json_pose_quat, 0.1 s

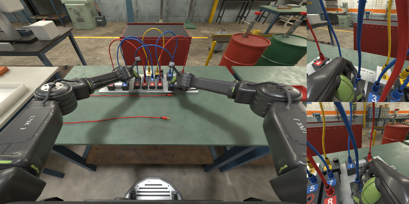R 694 -117 56, 40 46 -79, 81 -58 7, 3, tips 20 33 107, 19 58 108, 7 45 63, -10 43 56, -22 42 50. L 752 105 53, 40 -48 -78, -82 -57 -6, 3, tips 21 -34 107, 19 -58 108, 7 -45 63, -10 -43 55, -22 -42 51. Base. Head 0 49. Camera 100 0 528, 66 0 -75, 0 -100 0
{"right": {"position": [0.694, -0.117, 0.056], "rotation": [0.118, -0.837, -0.442, -0.300], "gripper": 0.003, "thumb": [0.020, 0.033, 0.107], "index": [0.019, 0.058, 0.108], "middle": [0.007, 0.045, 0.063], "ring": [-0.010, 0.043, 0.056], "little": [-0.022, 0.042, 0.050]}, "left": {"position": [0.752, 0.105, 0.053], "rotation": [0.125, 0.832, -0.447, 0.305], "gripper": 0.003, "thumb": [0.021, -0.034, 0.107], "index": [0.019, -0.058, 0.108], "middle": [0.007, -0.045, 0.063], "ring": [-0.010, -0.043, 0.055], "little": [-0.022, -0.042, 0.051]}, "base": [0.000, 0.000, 0.000], "head": [0.001, 0.850]}

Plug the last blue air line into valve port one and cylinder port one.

{"right": {"position": [0.693, -0.116, 0.055], "rotation": [0.116, -0.837, -0.443, -0.299], "gripper": 0.006, "thumb": [0.020, 0.030, 0.107], "index": [0.019, 0.061, 0.108], "middle": [0.006, 0.045, 0.062], "ring": [-0.010, 0.043, 0.055], "little": [-0.021, 0.041, 0.051]}, "left": {"position": [0.753, 0.103, 0.052], "rotation": [0.127, 0.830, -0.446, 0.310], "gripper": 0.007, "thumb": [0.021, -0.030, 0.107], "index": [0.018, -0.061, 0.108], "middle": [0.007, -0.045, 0.062]}}
